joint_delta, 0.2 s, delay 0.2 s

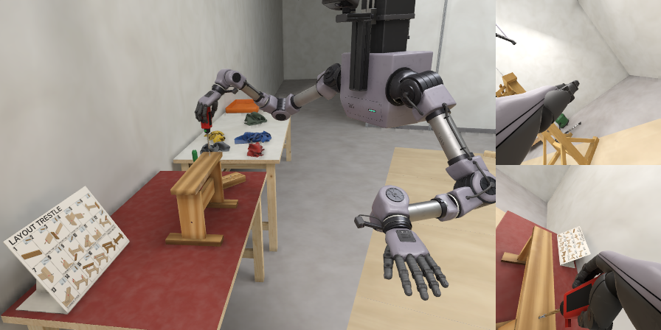R joints 33 52 101 60 -87 -15, 559 -497 451, 13 -10 -99, 91 40 8, 31, tips -7 19 121, 22 61 123, 5 70 124, -13 77 122, -32 65 110. L joints -10 41 102 -23 -73 82, 436 609 269, 21 42 -88, -40 -79 -47, 29, tips 55 -104 74, 30 -143 97, 5 -153 102, -20 -145 97, -44 -122 85. Torso joints 578. Base. Camera 932 1067 801, -31 -89 -34, -93 35 -6

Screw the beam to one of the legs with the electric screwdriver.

R501498498498500498485t519548484i498478489m501485494r503492498l507501500 L501499500500500499501i500500500m500500500r500500500l500501500 B500500500
